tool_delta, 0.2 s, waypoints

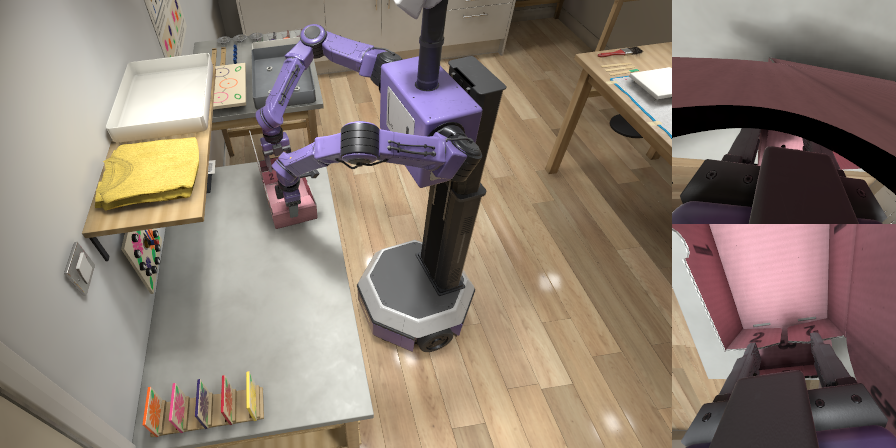R -269 1072 1267, 1 100 0, -95 1 -33, 67. L -213 1081 1060, -8 98 18, -28 -19 94, 53. Base. Camera 1150, -4 74 67, 100 6 0

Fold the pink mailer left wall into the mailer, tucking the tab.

R499497510501500500501 L508497512521516502484
